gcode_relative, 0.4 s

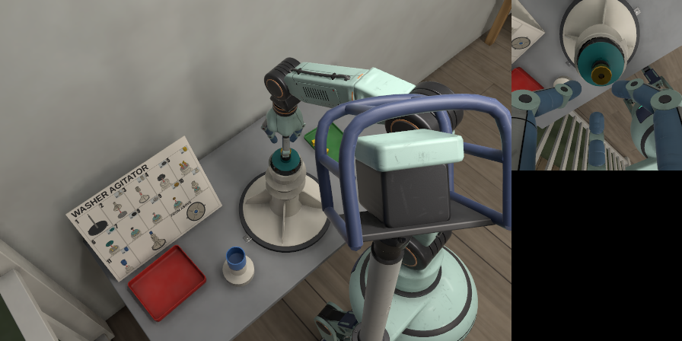R 390 21 401, 1 1 -100, -94 -34 -1, 39, tips 0 -28 147, 24 14 147, -23 14 147. Base. Camera -125 540 1463, 41 -33 -85, -69 -73 -5

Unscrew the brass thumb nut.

G91 G1 X1.8 Y-7.5 Z-13.2 A-0.3 B-0.2 C-3.4 S39.2
